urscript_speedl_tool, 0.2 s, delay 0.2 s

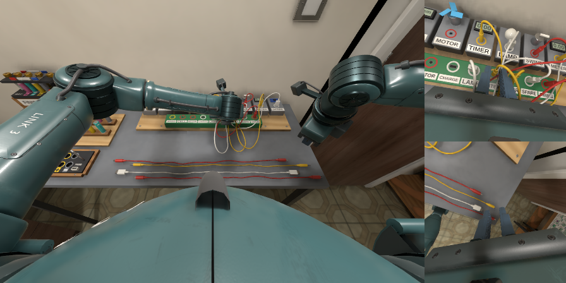R 275 325 269, 25 94 24, 67 -34 66, 18. L 48 406 462, 2 70 71, 100 -1 -1, 18. Base. Head 0 52. Camera 473, 0 79 62, 100 0 0

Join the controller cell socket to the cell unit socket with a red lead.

speedl(in_tool([0.000, 0.000, 0.000, 0.00, 0.00, 0.00]), a=5) # right
rq_move(212) # right
speedl(in_tool([0.027, -0.006, -0.133, 0.00, 0.00, 0.00]), a=5) # left
rq_move(212) # left
set_base([0.000, 0.000, 0.00])
set_head([0.00, 0.00])
